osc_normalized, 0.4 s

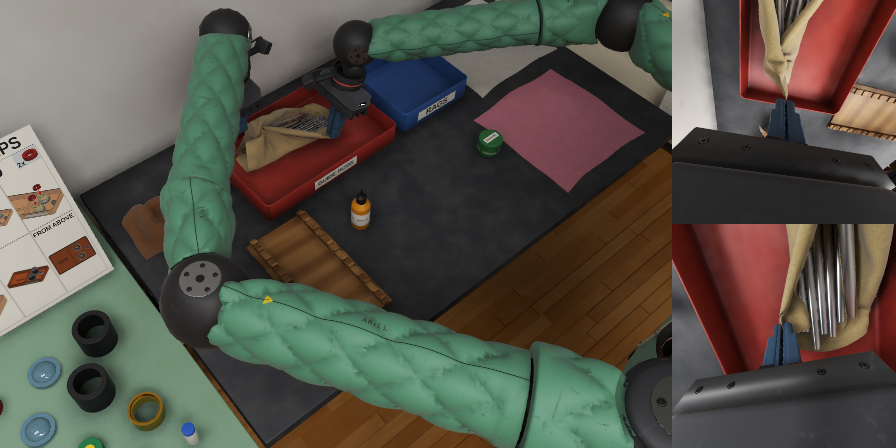R 903 56 33, 0 26 -97, 100 0 0, 2. L 945 249 141, 0 0 -100, -100 0 0, 1. Base. Camera 106 683 1091, 46 -37 -81, -62 -78 0

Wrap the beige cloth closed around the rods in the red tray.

[-0.107, 0.002, -0.040, 0.000, 0.000, 0.000, 1.00, -0.080, -0.007, -0.005, 0.000, 0.000, 0.000, 0.94, 0.000, 0.000, 0.000]
